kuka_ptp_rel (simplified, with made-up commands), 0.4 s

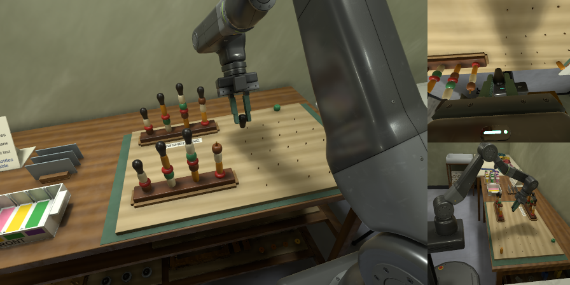R joints -10 49 66 6 93 12, 547 41 171, -49 3 -87, -6 -100 0, 24. Torso joints 472. Base. Camera 16 243 533, 77 -16 -61, -27 -96 -9

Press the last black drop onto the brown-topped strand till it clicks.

PTP_REL {A1 -7.94, A2 -5.05, A3 4.18, A4 4.21, A5 -0.39, A6 8.60}
GRIP(15.2)
